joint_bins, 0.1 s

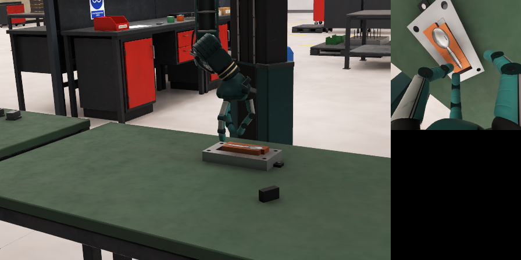R joints -59 -9 116 41 -102 102, 143 243 87, 1 0 -100, 84 -54 0, 47, tips 0 -14 153, 59 34 153, -12 7 152. Torso joints 803. Base. Camera 958 1482 497, -47 -84 -26, -87 49 -4

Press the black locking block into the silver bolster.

125 141 117 126 133 138 82 128 128 128 128 128 128 128 128 128 128 128 128 128
